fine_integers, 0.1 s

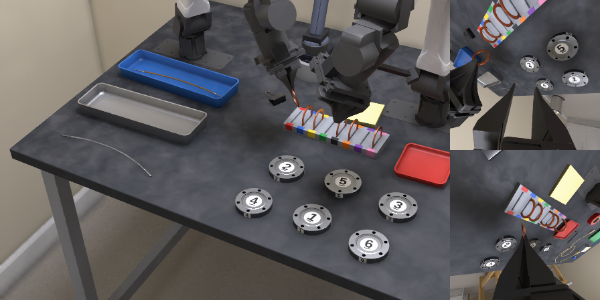R 231 52 110, 3 45 -89, -70 64 30, 1. L 316 192 152, 10 -55 -83, 77 57 -29, 34. Camera 1346 611 957, -65 -42 -63, -51 86 -5
23125,5167,11026,-10792,26574,6174,130,31612,19152,15166,11245,24863,-6819,3423

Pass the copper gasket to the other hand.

23780,5234,11381,-12020,25334,6884,0,30496,17958,15545,12453,23498,-7352,3423
